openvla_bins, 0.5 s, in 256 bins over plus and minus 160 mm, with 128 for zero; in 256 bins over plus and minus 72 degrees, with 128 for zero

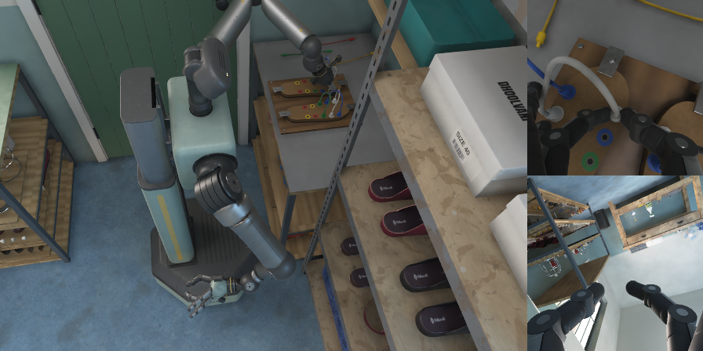R -286 439 1614, -100 9 -2, 7 64 -76, 22, tips 0 -21 145, 23 103 129, 0 19 147, -23 103 129. L 277 -375 1730, 42 18 89, 50 77 -39, 6, tips 0 13 143, 23 -81 144, 0 -10 144, -23 -78 145. Base. Camera 2089, 4 -54 -84

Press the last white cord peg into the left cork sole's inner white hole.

128 128 128 128 128 128 45 128 128 128 128 128 128 128 128 128 128 128 128 128 132 136 128 128 128 0 128 128 128 128 128 128 128 128 128 128 128 128 128 128 128
